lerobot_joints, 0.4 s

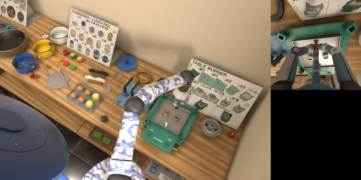R joints -25 69 -72 60 63 86 98, 657 -32 961, 0 1 -100, -62 -78 -1, 6, tips 0 -11 147, 10 6 146, -9 5 147. Torso joints 551. Base. Camera -85 -157 2079, 50 29 -81, 50 -86 1
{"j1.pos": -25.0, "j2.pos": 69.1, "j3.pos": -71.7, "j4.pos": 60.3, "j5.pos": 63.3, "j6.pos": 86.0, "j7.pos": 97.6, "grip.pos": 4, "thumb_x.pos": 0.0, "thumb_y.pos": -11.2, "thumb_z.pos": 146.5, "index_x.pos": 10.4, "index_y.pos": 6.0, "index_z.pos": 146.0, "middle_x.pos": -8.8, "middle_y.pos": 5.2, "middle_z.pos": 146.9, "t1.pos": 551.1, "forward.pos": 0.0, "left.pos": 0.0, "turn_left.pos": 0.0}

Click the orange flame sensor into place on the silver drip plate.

{"j1.pos": -25.4, "j2.pos": 69.3, "j3.pos": -71.7, "j4.pos": 61.2, "j5.pos": 63.5, "j6.pos": 85.5, "j7.pos": 97.1, "grip.pos": 0, "thumb_x.pos": 0.0, "thumb_y.pos": -0.1, "thumb_z.pos": 141.1, "index_x.pos": -1.7, "index_y.pos": -0.4, "index_z.pos": 139.5, "middle_x.pos": 4.5, "middle_y.pos": -4.0, "middle_z.pos": 138.5, "t1.pos": 551.1, "forward.pos": 0.1, "left.pos": 0.0, "turn_left.pos": 0.0}
